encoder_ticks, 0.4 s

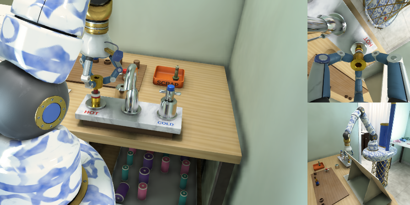R joints 30 25 36 120 -22 41 -89, 444 9 963, 0 0 -100, -33 94 0, 28, tips 0 -23 132, 19 10 132, -19 10 132. Torso joints 582. Base. Camera -282 -191 1372, 85 4 -52, 11 -99 10
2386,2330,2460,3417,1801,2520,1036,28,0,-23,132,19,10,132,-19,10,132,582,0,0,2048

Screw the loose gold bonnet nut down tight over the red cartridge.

2377,2338,2454,3421,1793,2509,1046,13,0,-18,128,10,5,126,-9,5,127,582,0,0,2048
